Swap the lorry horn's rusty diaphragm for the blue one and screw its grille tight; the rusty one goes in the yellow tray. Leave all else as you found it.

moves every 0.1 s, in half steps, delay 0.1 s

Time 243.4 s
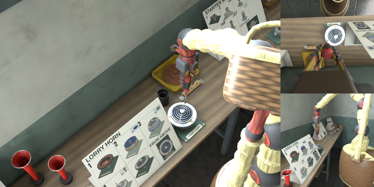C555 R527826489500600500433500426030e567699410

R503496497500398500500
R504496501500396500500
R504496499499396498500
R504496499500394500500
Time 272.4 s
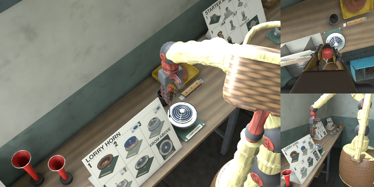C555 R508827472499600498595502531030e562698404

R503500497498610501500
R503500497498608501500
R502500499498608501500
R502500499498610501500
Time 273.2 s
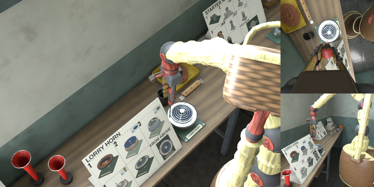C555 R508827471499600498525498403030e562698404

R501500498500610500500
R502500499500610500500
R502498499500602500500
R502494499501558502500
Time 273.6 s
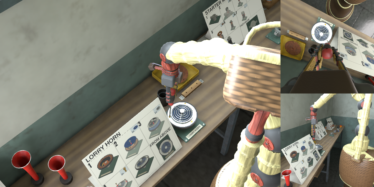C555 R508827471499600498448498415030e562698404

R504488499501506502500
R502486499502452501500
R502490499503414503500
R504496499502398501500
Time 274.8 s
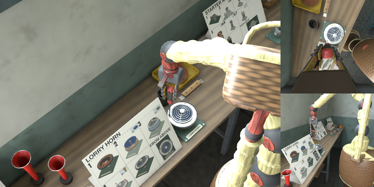C555 R508826471498600498596501472030e563698403

R503496497502394501500
R501496498502394501500
R502496499502394501500
R502498499502394501500
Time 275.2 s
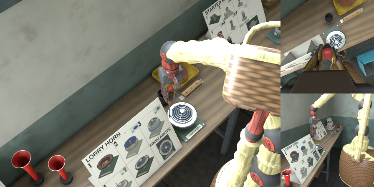C555 R508826471498600498587502549030e563698403

R503498497502402501500
R503496497502440501500
R504494499500478500500
R502496499500496500500
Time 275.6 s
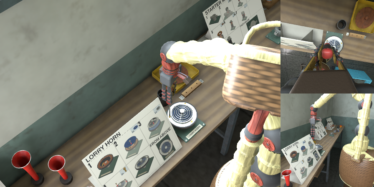C555 R508826471498600498555502583030e563698403

hold
hold
R501500498
R501504498
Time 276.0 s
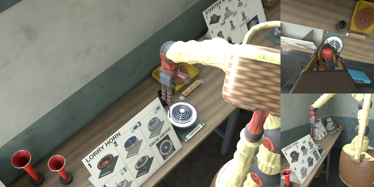C555 R508826471498600499555502583030e562698403

R502504499
hold
hold
hold
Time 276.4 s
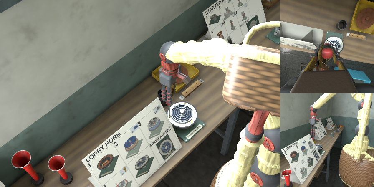C555 R508827471498600498555503583030e562698404

R504498499500544500500
R504498499500588500500
R504498499498606501500
R504498499498608499500
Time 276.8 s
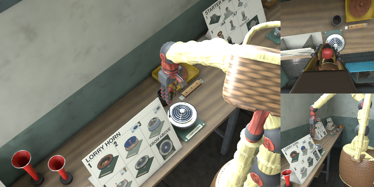C555 R508827471498600498589502545030e562698404

R503498497498608499500
R503498497498606501500
R503498497498606501500
R504498499498608501500
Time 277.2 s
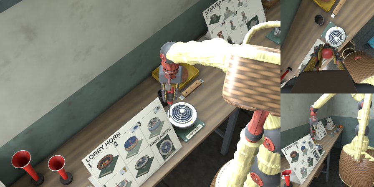C555 R508827471498600499595501467030e562698404

R502498499498608499500
R502498499498608501500
R501498498498608501500
R503498497498608501500
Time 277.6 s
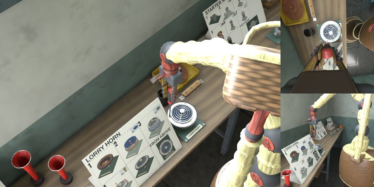C555 R508827471499600498542499409030e562698404

R501500498498606501500
R501500498498608501500
R502500499498608501500
R502498499498598501500
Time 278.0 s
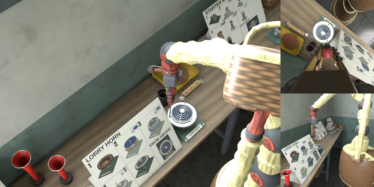C555 R508827471499600498473498404030e562698404

R502494499501556502500
R501488498502506501500
R502486499503454503500
R504490499503414503500
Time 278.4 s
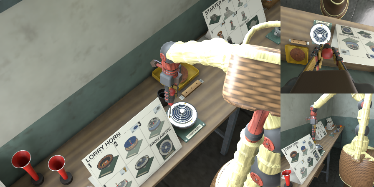C555 R508826471498600499455498411030e563698403

R506496498502398501500
R504496499502394501500
R502496499502394501500
R502498499502396501500
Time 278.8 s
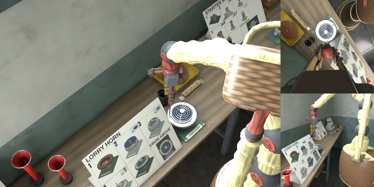C555 R508826471498600499530499405030e563698403

R502496499502396501500
R504496499502394501500
R504496499502394501500
R504496499502394501500
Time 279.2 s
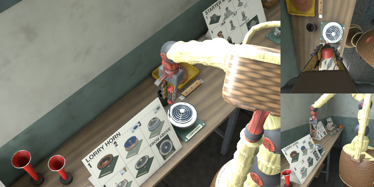C555 R508826471498600499584501446030e563698403

R502496499502394499500
R501496498502394499500
R501496498502394501500
R502496499502394501500
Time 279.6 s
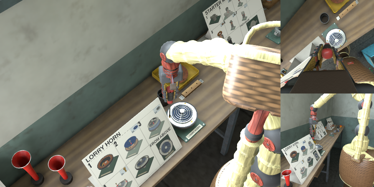C555 R508826471498600498595502531030e563698403

R504496499502396501500
R503496497502402501500
R501496498501438502500
R502496499
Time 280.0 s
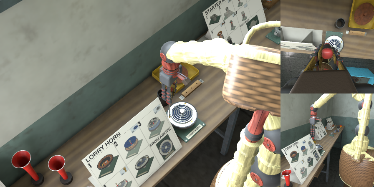C555 R508826471498600498557502582030e563698403

R502496499500496500500
hold
hold
R502502499
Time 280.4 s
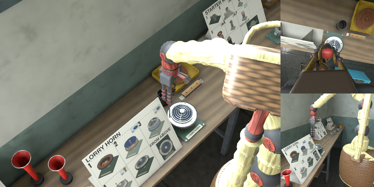C555 R508826471498600498555502584030e563698403

R502506499
R502504499
hold
hold
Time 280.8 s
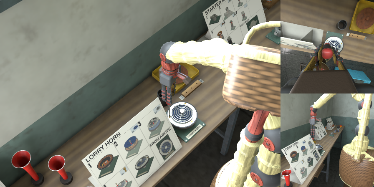C555 R508827471498600498555502583030e562699404

R504498499500544500500
R504498499500590500500
R504498499498606501500
R504498499498606501500
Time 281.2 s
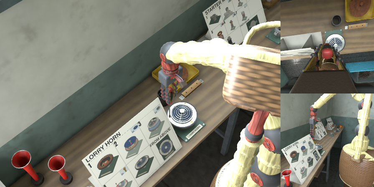C555 R508827471498600498589502545030e562698404

R504498499498608499500
R501498498498608499500
R501498498498608501500
R503498497498608501500
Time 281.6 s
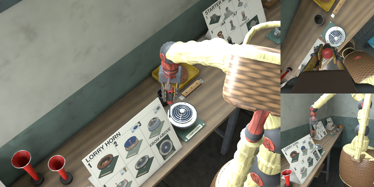C555 R508827471499600498597501476030e562699404

R504498499498606501500
R504498499498606501500
R502500499498608501500
R501500498498608501500
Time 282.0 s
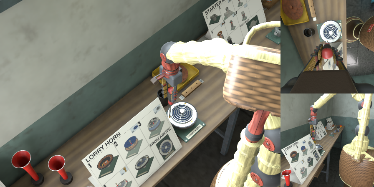C555 R508827471499600498542499409030e562698404

R501500498500608500500
R501500498500608500500
R502500499498606501500
R502498499498598501500
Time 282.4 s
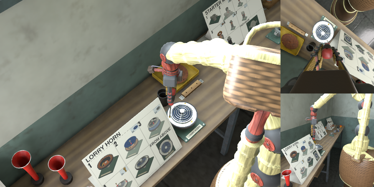C555 R508827471499600498464498407030e562698404

R502494499500558500500
R504488499502506501500
R504486499503452503500
R504490499503414503500
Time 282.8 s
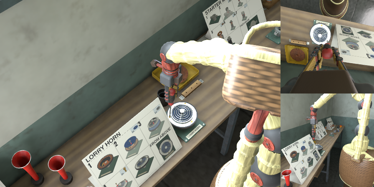C555 R508826471498600498455498411030e563698403

R503496497502398501500
R502496499502394501500
R502496499502394501500
R504496499502396501500
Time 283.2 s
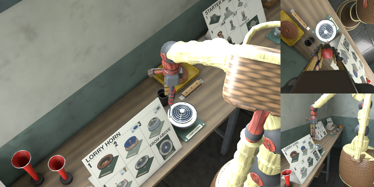C555 R508826471498600499530499405030e563698403

R504496499502396501500
R502496499502394501500
R502496499502394501500
R502496499502394501500
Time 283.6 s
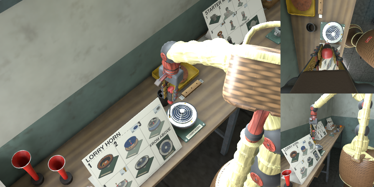C555 R508826471498600499584501446030e563698403

R503496497502394501500
R503496497502394501500
R502496499502394501500
R502496499502396501500
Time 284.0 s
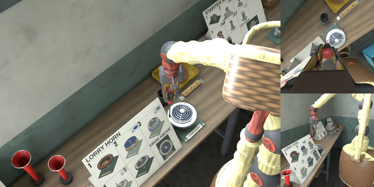C555 R508826471498600498595503531030e563698403

R504498499502396501500
R503498497502402501500
R503496497502438499500
R502494499502476499500
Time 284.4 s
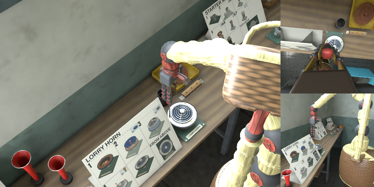C555 R508826471498600498557502582030e563698403

R502496499
Re490494515
hold
hold
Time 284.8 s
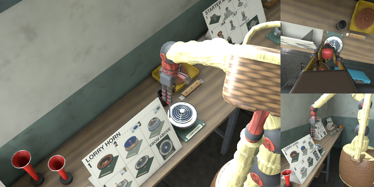C555 R508826471498600499555502583030e562697403

R501502498
R501504498
R501504498
hold
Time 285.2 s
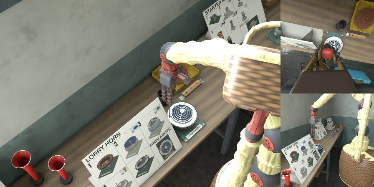C555 R508827471498600499555502583030e562698404

hold
R502496499
R504492499
hold
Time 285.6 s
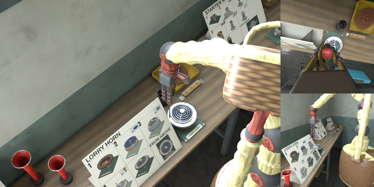C555 R508826471498600499555502583030e562698404

R504492499
hold
hold
R501502498
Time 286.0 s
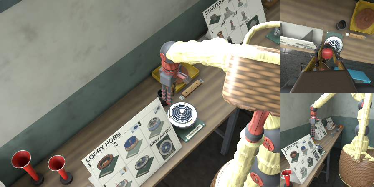C555 R508826471498600499555502583030e562697403

R501506498
hold
hold
R504498499498544501500
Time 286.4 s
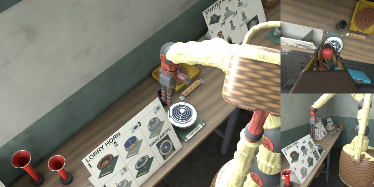C555 R508827471498600499555502583030e562698404

R504498499498588501500
R504498499498606501500
R504498499498608499500
R502498499498608499500
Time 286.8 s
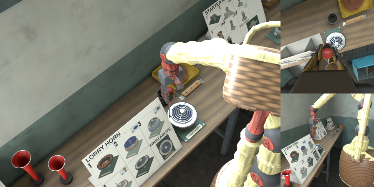C555 R508827471498600499597502526030e562698404

R502498499498606501500
R503498497498606501500
R503500497498608501500
R503500497498608501500
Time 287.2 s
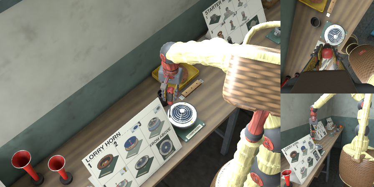C555 R508827471499600498586500449030e562698404

R502500499498608501500
R502500499498608501500
R502500499498608501500
R502500499498608501500
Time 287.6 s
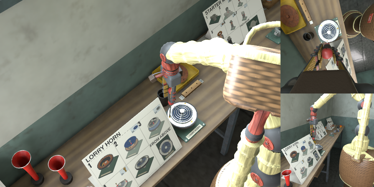C555 R508827471499600498523498403030e562698404

R502500499498608501500
R502500499500608500500
R504498499500598500500
R504494499501556502500
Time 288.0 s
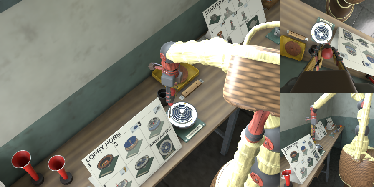C555 R508827471499600498455497411030e562698405

R502488499502506501500
R502486499502452501500
R502490499503414503500
R503496497502398501500
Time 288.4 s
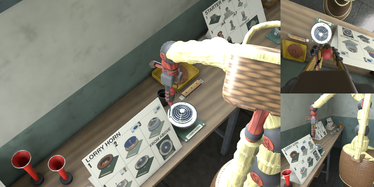C555 R508826471498600498472498404030e563697403

R504496499502396501500
R502496499502394501500
R502496499501394502500
R502496499502394501500
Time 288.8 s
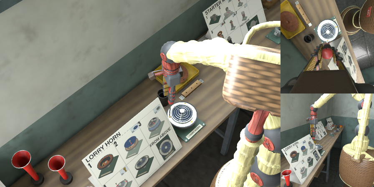C555 R508826471498600498548499412030e562698403

R504498499502396501500
R503498497502396501500
R503496497502394501500
R502496499502394501500
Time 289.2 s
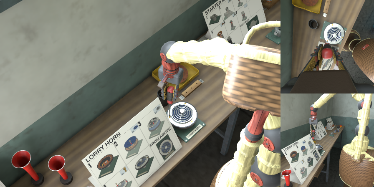C555 R508826471498600499596502472030e563698403

R504496499502394501500
R503498497502394501500
R503496497502394501500
R501496498502394501500
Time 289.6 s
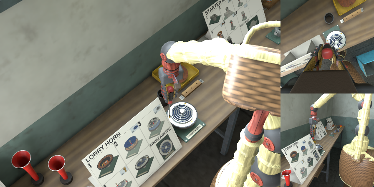C555 R508826471498600498592503540030e563698403

R502496499502402501500
R504498499500438500500
R504496499500478500500
hold
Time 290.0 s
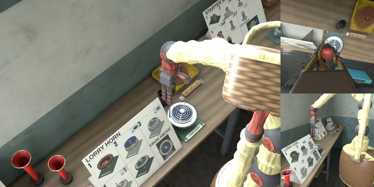C555 R508826471498600498555503583030e562698404

hold
R501502498
R500506500
R500504500
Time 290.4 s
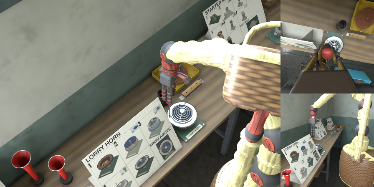C555 R508827471498600498555503583030e562698404

hold
R502502499
hold
Re496494507
R504496499
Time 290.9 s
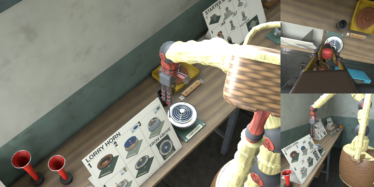C555 R508827471499600498555503583030e561698405

R503492497
hold
R505492497
R504494499
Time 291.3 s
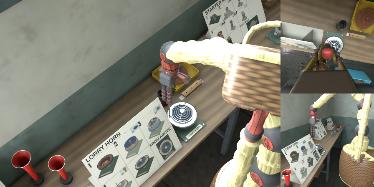C555 R508826471498600498555503583030e562697404

hold
hold
hold
R502500499
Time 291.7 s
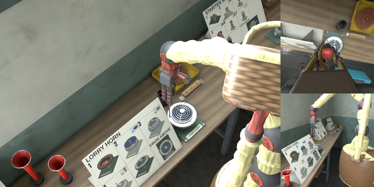C555 R508826471498600498556503583030e562697404

R502506499
hold
hold
hold
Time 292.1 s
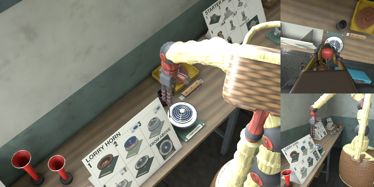C555 R508827471498600498556503583030e562698404

R502498499500544500500
R504498499500588500500
R504498499498604501500
R504498499498606501500
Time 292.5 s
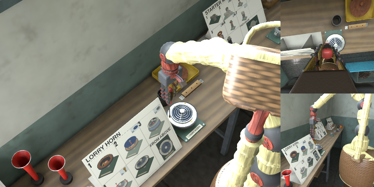C555 R508827471498600498589502545030e562698404

R502498499498608499500
R501498498498608499500
R503498497498608501500
R503500497498608501500
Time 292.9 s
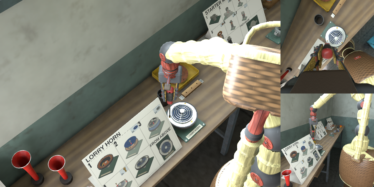C555 R508827472499600498597501477030e561698405

R503500497498608501500
R501500498498606501500
R502500499498606501500
R502500499498608501500
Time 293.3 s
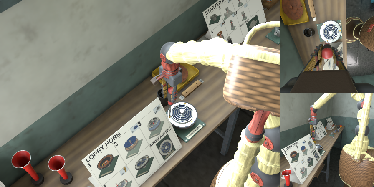C555 R508827471499600498542499409030e562698404

R502500499498608501500
R501500498500608500500
R503500497500608500500
R504498499500600500500
